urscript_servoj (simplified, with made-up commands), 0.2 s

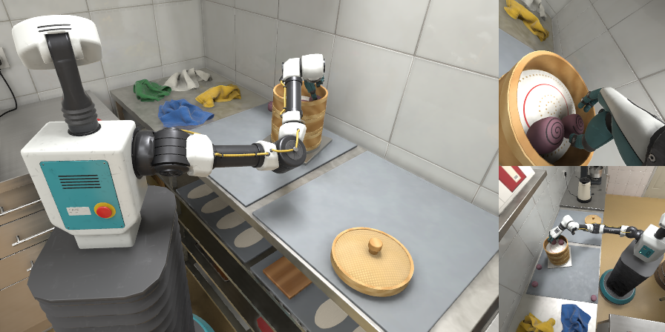R joints 40 66 85 51 -74 -14, 503 -652 240, 22 -34 -91, 97 2 23, 53, tips 15 13 125, 24 81 125, 6 81 125, -10 40 65, -21 39 58. Torso joints 378. Base. Camera -687 -331 759, 81 -5 -58, -6 -100 1
servoj([0.7017, 1.1514, 1.4813, 0.8917, -1.2909, -0.2410])
rq_move(113)
set_thumb([0.015, 0.013, 0.125])
set_index([0.024, 0.081, 0.125])
set_middle([0.006, 0.081, 0.125])
set_ring([-0.010, 0.040, 0.065])
set_little([-0.021, 0.039, 0.058])
set_torso([0.378])
set_base([0.000, 0.000, 0.0000])

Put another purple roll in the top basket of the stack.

servoj([0.9438, 1.0461, 1.4023, 0.7921, -1.4686, -0.3561])
set_thumb([0.015, 0.012, 0.125])
set_index([0.024, 0.080, 0.125])
set_middle([0.007, 0.081, 0.125])
set_ring([-0.010, 0.040, 0.066])
set_little([-0.021, 0.039, 0.059])
set_base([0.000, 0.000, -0.0002])
